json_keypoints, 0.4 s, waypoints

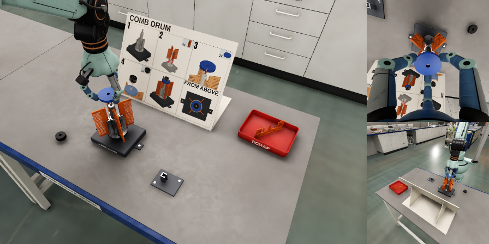R 500 175 195, 0 0 -100, 12 99 0, 51, tips 0 -33 146, 29 17 146, -29 17 146. Base. Camera 163 -342 704, 55 41 -73, 60 -80 1
{"arm": {"points": [499.5, 175.6, 315.2, 495.5, 139.7, 195.4, 503.7, 210.5, 195.1], "thumb": [0.0, -33.3, 146.2], "index": [29.3, 16.9, 146.4], "middle": [-29.4, 16.7, 146.2]}, "base": [0.0, 0.0, 0.000]}

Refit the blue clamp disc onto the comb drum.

{"arm": {"points": [499.5, 175.8, 306.1, 496.3, 147.3, 186.2, 502.9, 203.4, 186.0], "thumb": [0.0, -23.3, 143.2], "index": [16.7, 9.9, 142.4], "middle": [-17.3, 9.5, 142.1]}}
